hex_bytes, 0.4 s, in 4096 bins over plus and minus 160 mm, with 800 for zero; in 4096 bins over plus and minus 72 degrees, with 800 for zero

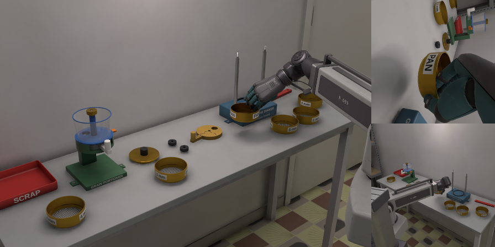R 254 663 1494, -33 82 46, -80 1 -60, 0, tips 18 46 119, 22 59 122, 4 57 122, -12 68 120, -27 76 107. Camera 765, 0 44 90, 100 0 0

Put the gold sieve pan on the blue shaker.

7014DB7D690D82997CFFF800800800800800800800800800800800800800800800
